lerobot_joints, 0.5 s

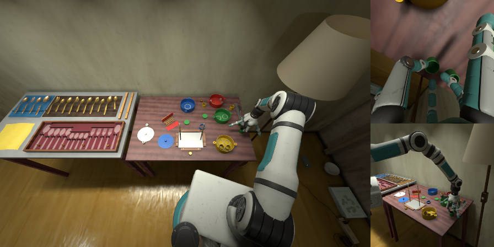R joints 6 67 74 6 44 -11, 670 -43 65, -6 8 -99, 100 0 -6, 39, tips 0 -27 147, 111 -36 131, 16 22 147, -16 22 147, -112 -37 129. Torso joints 775. Base. Camera 11 209 968, 51 17 -84, 32 -95 0
{"j1.pos": 5.8, "j2.pos": 66.9, "j3.pos": 73.7, "j4.pos": 6.3, "j5.pos": 43.5, "j6.pos": -10.6, "grip.pos": 24, "thumb_x.pos": 0.0, "thumb_y.pos": -27.1, "thumb_z.pos": 146.9, "index_x.pos": 111.0, "index_y.pos": -36.2, "index_z.pos": 130.9, "middle_x.pos": 16.2, "middle_y.pos": 21.7, "middle_z.pos": 146.6, "ring_x.pos": -16.2, "ring_y.pos": 22.4, "ring_z.pos": 147.0, "little_x.pos": -112.4, "little_y.pos": -36.8, "little_z.pos": 129.2, "t1.pos": 775.0, "forward.pos": 0.0, "left.pos": 0.0, "turn_left.pos": 0.0}

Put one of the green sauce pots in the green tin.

{"j1.pos": 5.8, "j2.pos": 67.7, "j3.pos": 73.3, "j4.pos": 6.3, "j5.pos": 42.7, "j6.pos": -10.6, "grip.pos": 25, "thumb_x.pos": 0.0, "thumb_y.pos": -27.8, "thumb_z.pos": 146.1, "index_x.pos": 113.0, "index_y.pos": -36.9, "index_z.pos": 128.8, "middle_x.pos": 17.2, "middle_y.pos": 22.7, "middle_z.pos": 146.6, "ring_x.pos": -16.0, "ring_y.pos": 22.0, "ring_z.pos": 147.0, "little_x.pos": -111.7, "little_y.pos": -36.2, "little_z.pos": 130.0, "t1.pos": 775.0, "forward.pos": 0.0, "left.pos": 0.0, "turn_left.pos": 0.0}
